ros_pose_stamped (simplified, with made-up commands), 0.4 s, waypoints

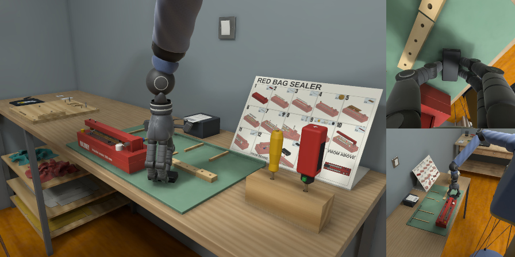R 622 -237 32, -1 0 -100, -74 -67 0, 34, tips 0 -29 176, 15 28 178, -15 28 178. Camera 260 -917 406, 54 79 -30, 82 -57 0
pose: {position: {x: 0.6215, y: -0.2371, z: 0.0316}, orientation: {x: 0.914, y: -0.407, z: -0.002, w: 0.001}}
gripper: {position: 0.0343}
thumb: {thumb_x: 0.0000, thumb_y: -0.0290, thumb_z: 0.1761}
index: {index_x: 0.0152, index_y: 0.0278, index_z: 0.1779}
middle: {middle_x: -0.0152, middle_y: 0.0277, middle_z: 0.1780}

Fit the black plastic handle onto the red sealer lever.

pose: {position: {x: 0.6218, y: -0.2371, z: 0.0341}, orientation: {x: 0.914, y: -0.407, z: -0.002, w: 0.001}}
gripper: {position: 0.0186}
thumb: {thumb_x: 0.0000, thumb_y: -0.0001, thumb_z: 0.1639}
index: {index_x: 0.0152, index_y: 0.0028, index_z: 0.1689}
middle: {middle_x: -0.0152, middle_y: 0.0030, middle_z: 0.1692}
